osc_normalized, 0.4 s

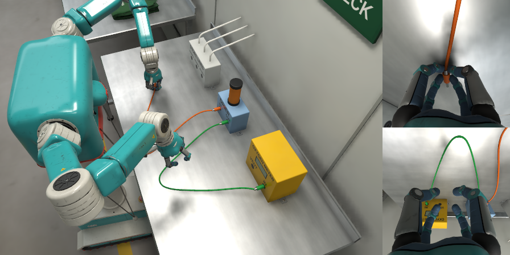R 385 -315 223, 29 4 -96, 56 81 20, 38, tips 0 -25 123, 26 0 123, 0 26 123, -26 0 123. L 356 221 17, 2 9 -100, -85 -52 -6, 14, tips 0 11 123, 13 0 123, 0 -15 123, -17 0 123. Base. Camera 327 -851 1107, 11 58 -80, 98 -20 -1

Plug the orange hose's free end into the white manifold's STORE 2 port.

[0.000, 0.000, 0.000, 0.000, 0.000, 0.000, 0.40, 0.000, 0.000, 0.000, 0.000, 0.000, 0.000, 0.000, 0.000, 0.000, 0.000, 0.000, 0.000, 0.066, 0.022, 0.203, 0.020, -0.007, -0.110, 1.00, 0.000, 0.000, 0.000, 0.000, 0.000, 0.000, 0.000, 0.000, 0.000, 0.000, 0.000, 0.000, 0.000, 0.000, 0.000]
